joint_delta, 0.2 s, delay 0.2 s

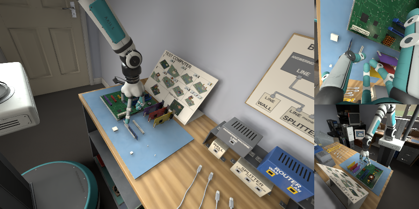R joints 12 24 120 -4 28 22, 526 -105 106, 11 -6 -99, 86 -49 13, 16, tips 0 -16 147, 112 -36 129, 9 13 146, -10 13 146, -110 -35 132. Torso joints 672. Base. Camera 206 -556 581, 57 54 -62, 77 -62 17

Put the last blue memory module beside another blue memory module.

R602506555604444041501t500500500i500500500m500500500r500500500l496499496 B500500500
